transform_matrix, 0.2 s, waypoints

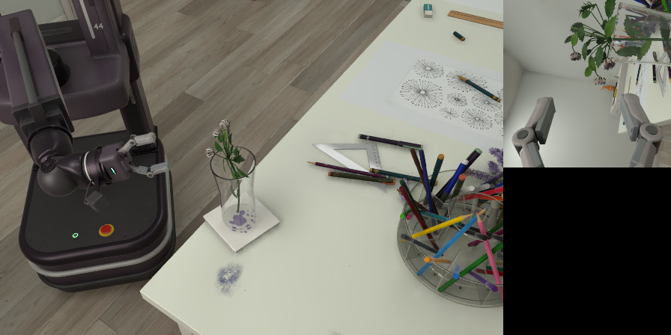R 559 330 175, 11 97 22, 16 20 -97, 54. Camera 1181 425 771, -68 7 -73, 16 99 -5
matrix: 0.981 0.157 0.113 0.559 -0.144 0.200 0.969 0.330 0.129 -0.967 0.219 0.175; gripper: 0.054

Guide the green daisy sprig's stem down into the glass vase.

matrix: 0.982 0.154 0.112 0.558 -0.142 0.200 0.969 0.314 0.127 -0.968 0.218 0.175
